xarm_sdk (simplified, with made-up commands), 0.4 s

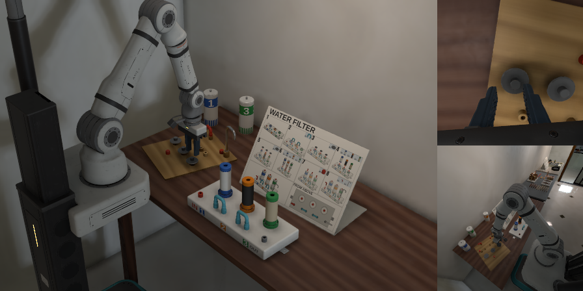R 466 50 77, -1 0 -100, 0 100 0, 34. Base. Camera -796 -1515 1375, 56 63 -54, 75 -67 0
arm.set_servo_cartesian([466.0, 50.5, 76.7, 179.9, -0.6, -179.7])
arm.set_gripper_position(260)
base.move(0.0, 0.0, 0.0)

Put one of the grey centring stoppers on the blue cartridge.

arm.set_servo_cartesian([467.1, 54.7, 69.0, 180.2, -0.2, -179.8])
base.move(-0.1, 0.0, 0.0)
